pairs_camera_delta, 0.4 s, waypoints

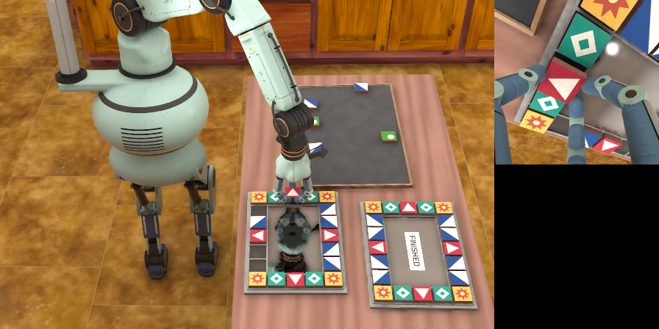R 119 83 1797, 4 74 67, -3 67 -74, 32, tips 0 -44 147, 12 8 146, -12 7 146. Base. Camera 2104, -4 -72 -69

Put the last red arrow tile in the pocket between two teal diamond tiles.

position x=+1 y=+9 z=+8 rotation rx=+0.0 ry=-0.1 rz=-0.1 grip=-15 thumb thumb_x=+0 thumb_y=+9 thumb_z=-1 index index_x=-2 index_y=-5 index_z=-1 middle middle_x=+1 middle_y=-5 middle_z=-2
